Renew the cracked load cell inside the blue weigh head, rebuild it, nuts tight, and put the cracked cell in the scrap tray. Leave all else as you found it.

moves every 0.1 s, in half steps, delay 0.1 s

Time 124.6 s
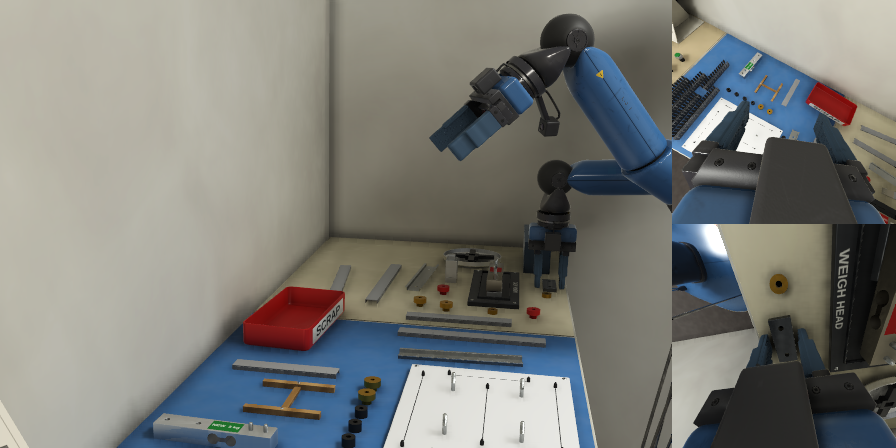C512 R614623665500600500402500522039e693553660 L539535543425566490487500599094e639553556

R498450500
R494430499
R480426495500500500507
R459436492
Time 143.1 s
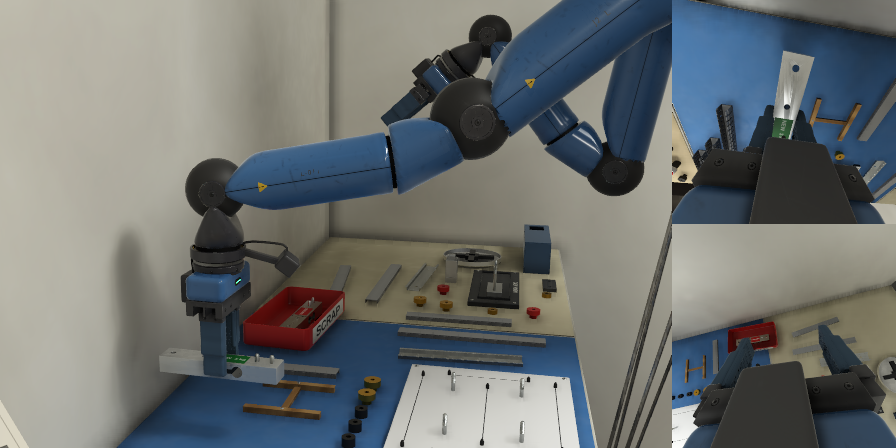C512 R527533635429566523531499595094e623550604 L464600497500600501526499596029e541519496

B485463493
B483459491
B482456491
B480453491
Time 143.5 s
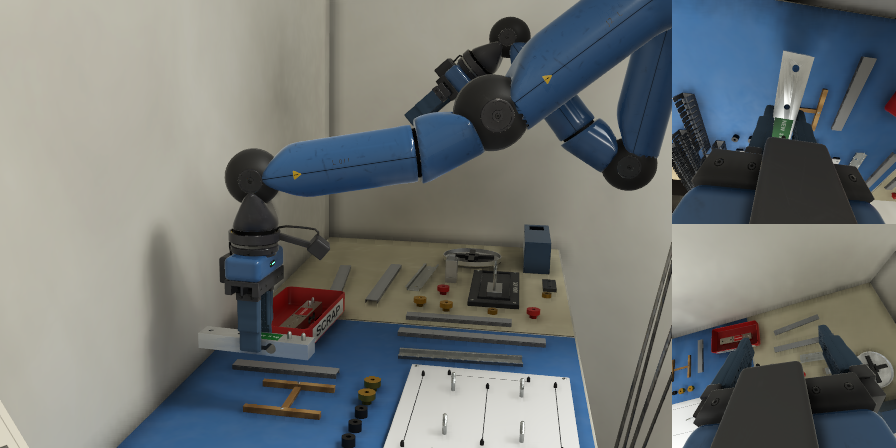C512 R541533654429566525533500594094e634550619 L474600517500600500529500596029e550519512

B480452490
B479451489
B480452490
B480453491
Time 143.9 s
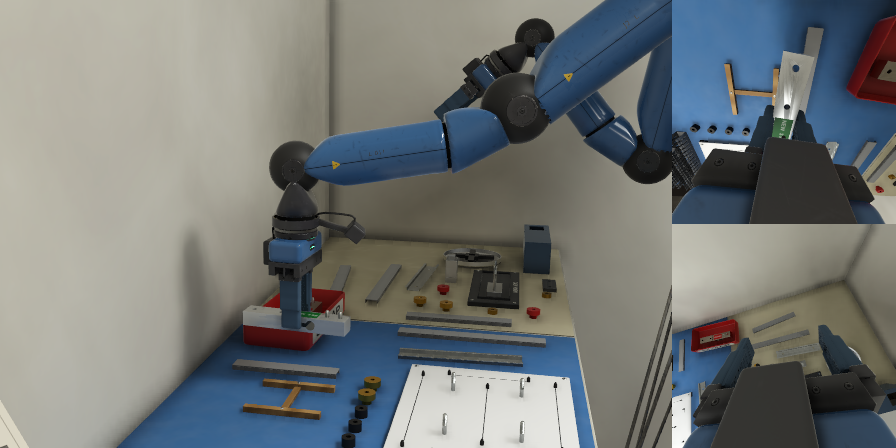C512 R556533673430566527535500594094e650550638 L485600538500600500531500595029e562519534

B482456491
B483460492
B486465493
B488470494
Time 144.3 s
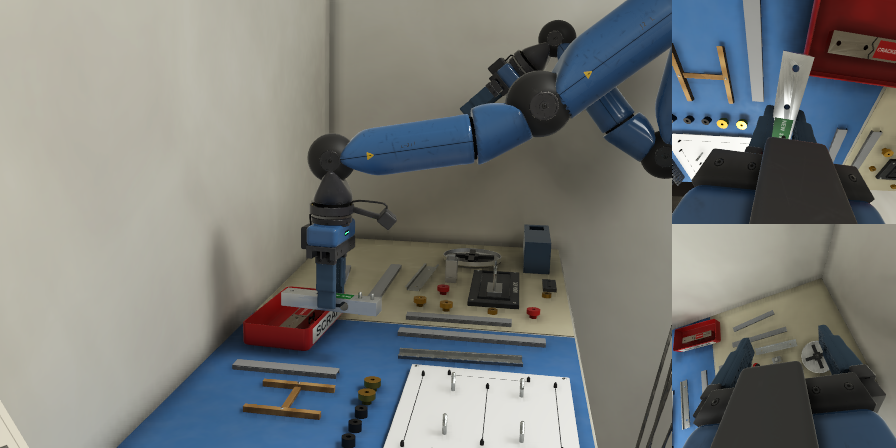C512 R574533695431566529538500593094e665550655 L499599562500600500534500594029e575519553

B490476495
B493483496
B496490498
R497498495500500500500
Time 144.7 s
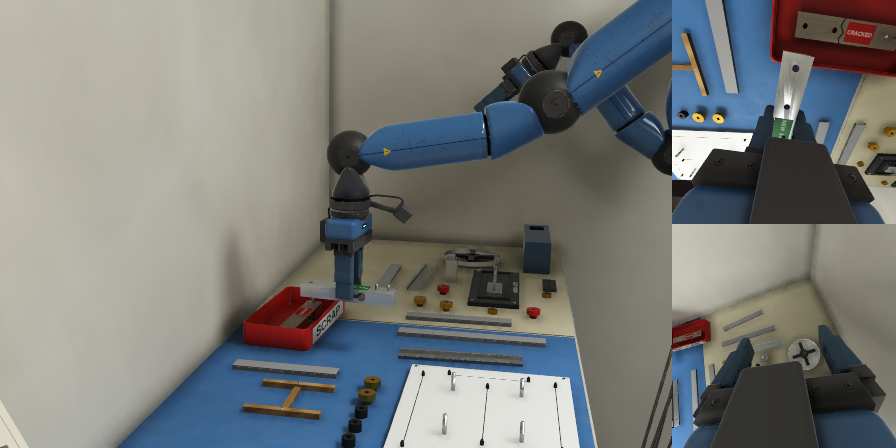C512 R582533705431566530539500592094e674550664 L505599573499600500535500594029e582519564

hold
hold
hold
R504500501
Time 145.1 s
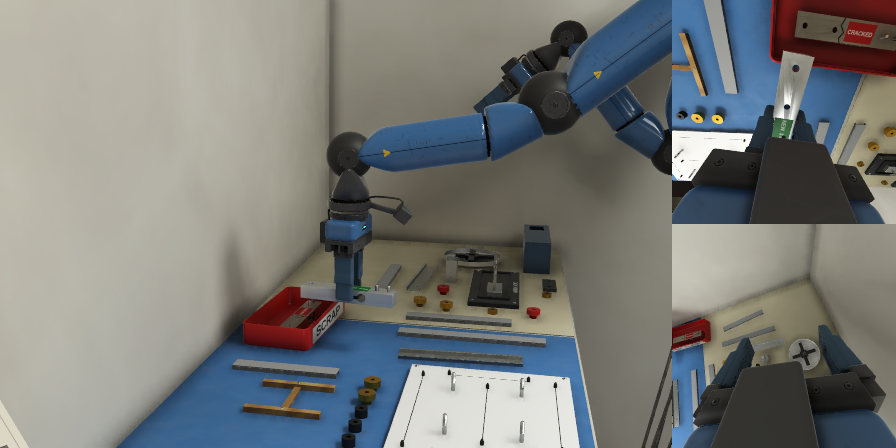C512 R581533704431566530539500592094e674550665 L505600572500600500535500594029e582519564

hold
hold
hold
hold
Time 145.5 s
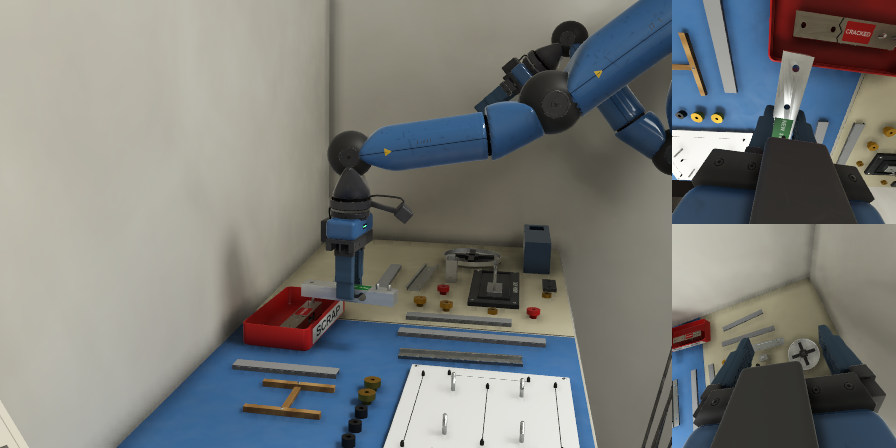C512 R582533704431566529539500592094e675550665 L505599573500600500535500594029e582519565

hold
L502476502500498500500
L509454509500494500500
L525454526500488500500
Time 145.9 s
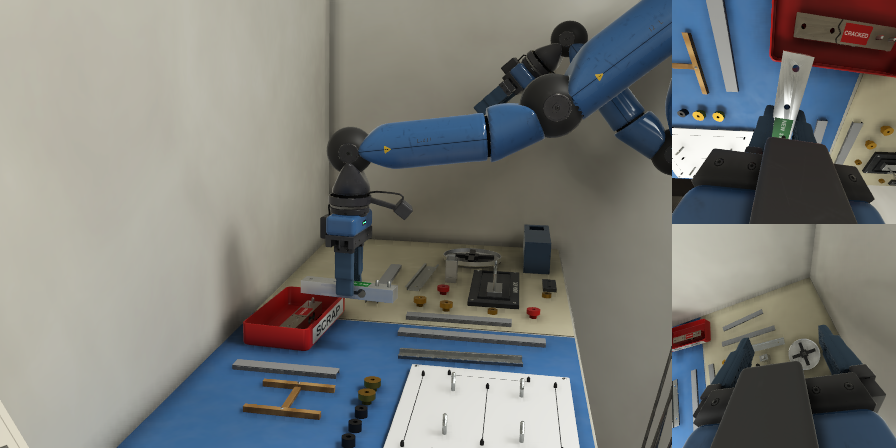C512 R581533704431566530539500592094e675550665 L505596573500600500534500594029e583520565

L539466540500480500500
L547482553500472500500
L554494562500466500500
L557500565500464500500
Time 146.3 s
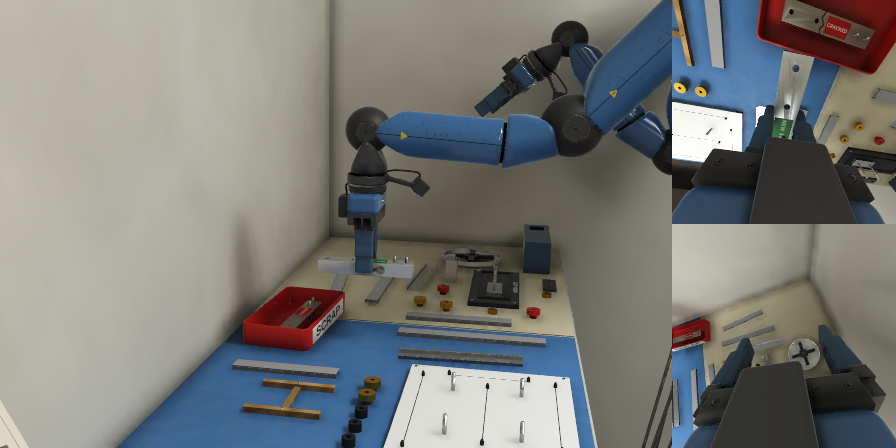C512 R582533704431566530539500592094e675550665 L514590582499600500517500598029e592528568

L559500565500464498500
L559498565500464498500
L559498565500464500500
L559498565500464500500
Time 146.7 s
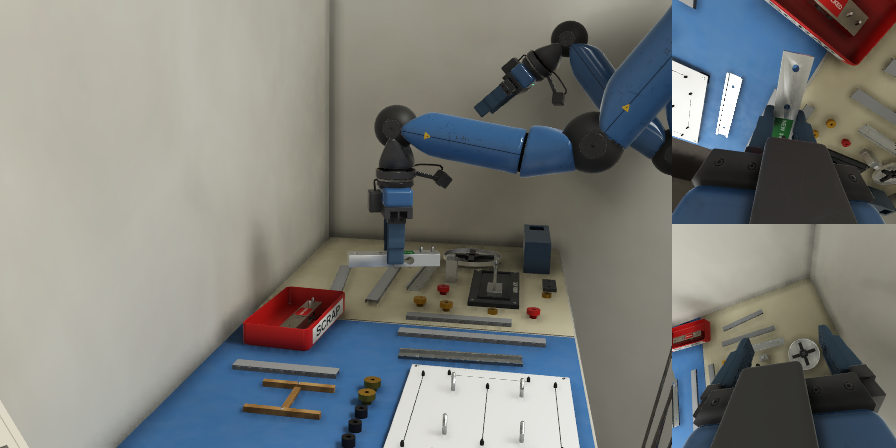C512 R582533704431566530539500592094e675550665 L527591597500600499489501599029e602535572

L557498565502464500500
L557498567502464500500
L559498567500464498500
L559498565500464498500
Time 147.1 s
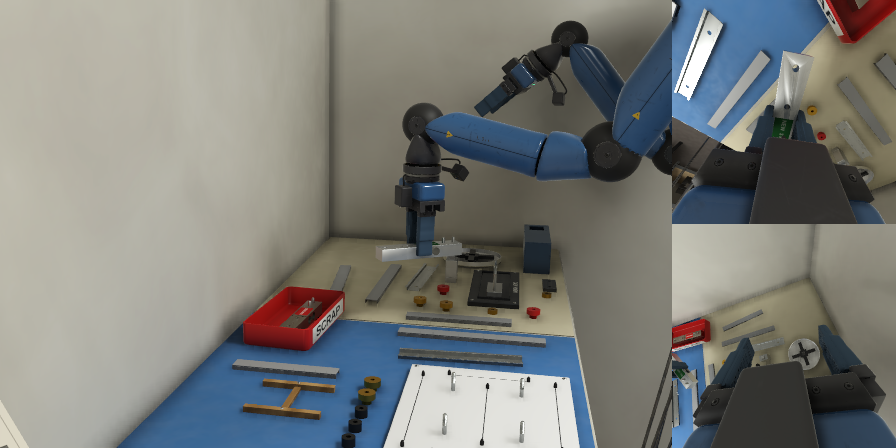C512 R582533704431566530539500592094e675550665 L540591612499600500463500593029e611540576

L557498565500464500500
L557498565500464500500
L557498565500464500500
L557498565502464500500
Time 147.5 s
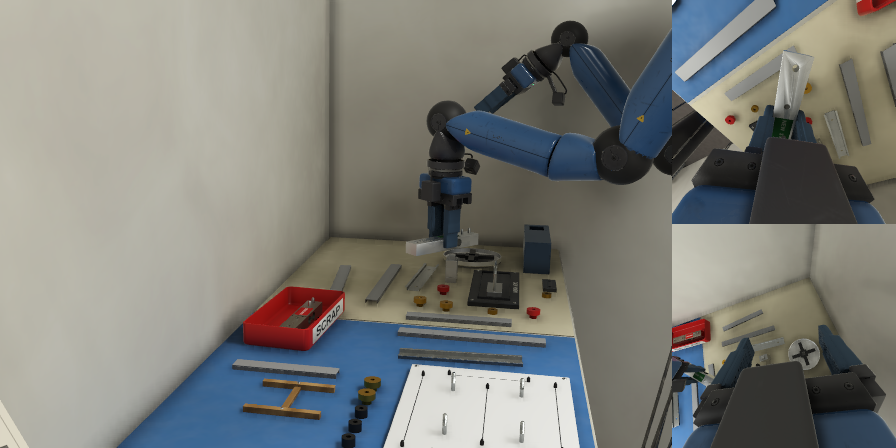C512 R582533704431566530539500592094e675550665 L552591626500600499439501579029e617541581

L559498567502464500500
L559498567500464500500
L557498565500464500500
L557496565502464500500
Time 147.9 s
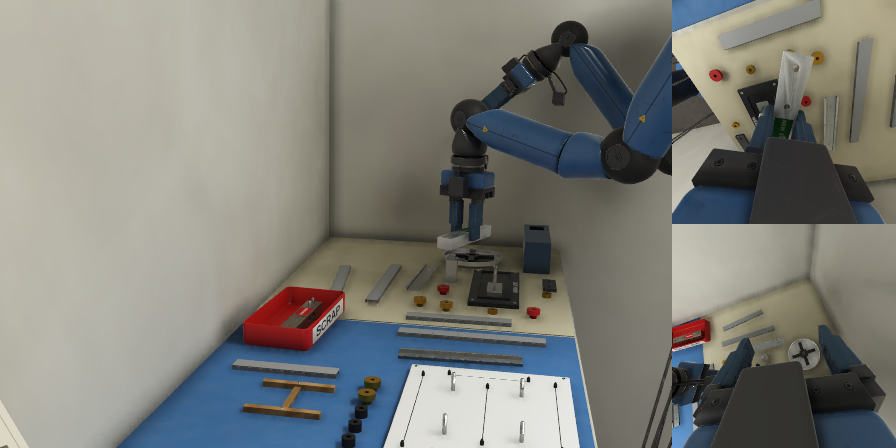C512 R582533704431566530539500592094e675550665 L565591641499600499420500559029e622542585

L557496565502464498500
L557500565500464498500
L556506563500466500500
L547524551500472500500
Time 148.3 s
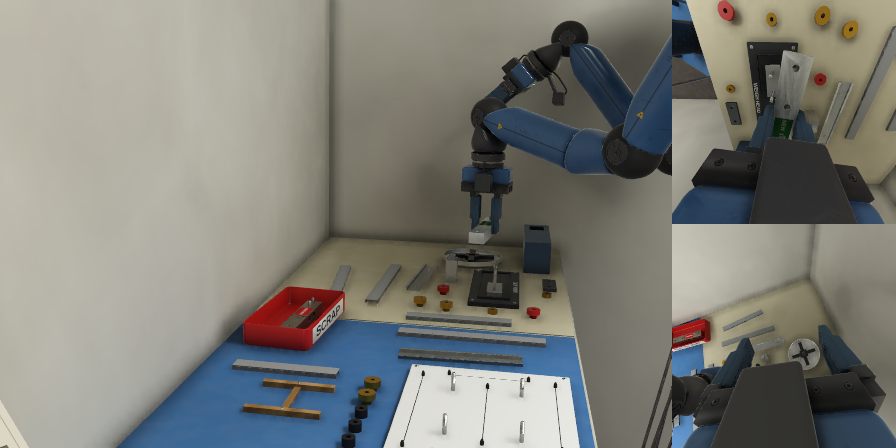C512 R582533704431566530539500592094e675550665 L578591655500600499406500535029e625541591

L535540539502478500500
L519546523502486500500
L507542507
L502524500
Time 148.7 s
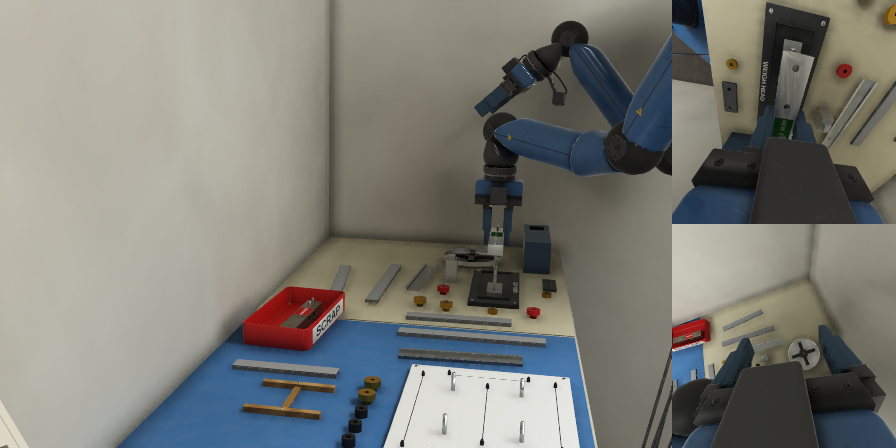C512 R582533704431566529539500592094e675550665 L584600663500600500402500522029e627540595

hold
hold
hold
hold
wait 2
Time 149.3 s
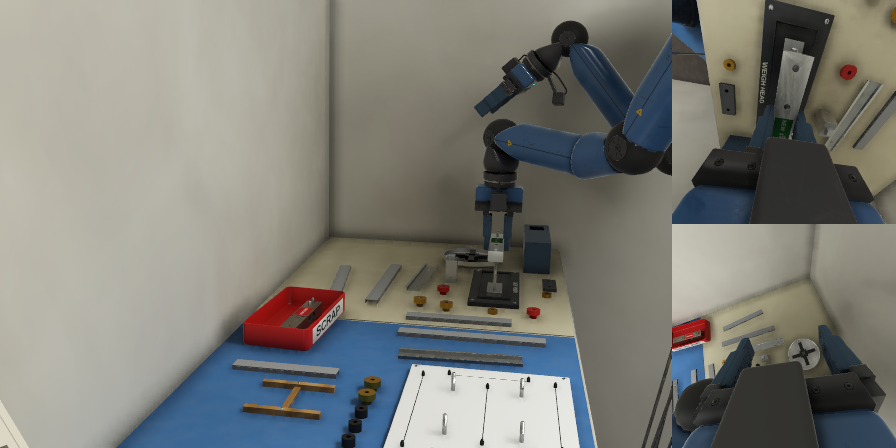C512 R582533704431566529539500592094e675550665 L584602663500600500402500522029e627540595

hold
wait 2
L499502492
L498504486
L498506484
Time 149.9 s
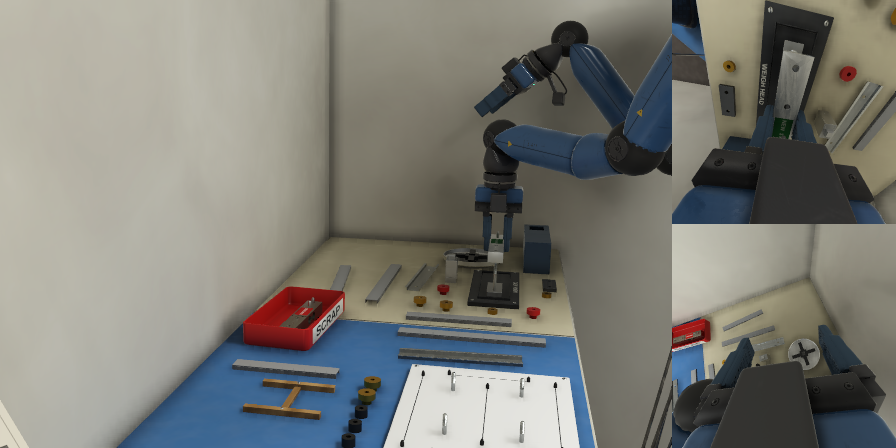C512 R582533704431566529539500592094e675550665 L584603661500600500402500522029e627540595

L498508488
L499512492
L500514498
L500510500
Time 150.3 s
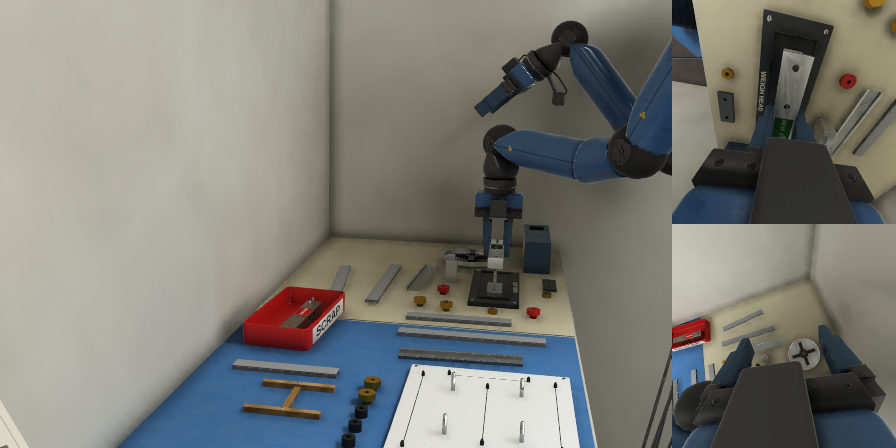C512 R582533704431566530539500592094e675550665 L584605659500600500402500522029e628541593

hold
hold
hold
L500514498
L500534500
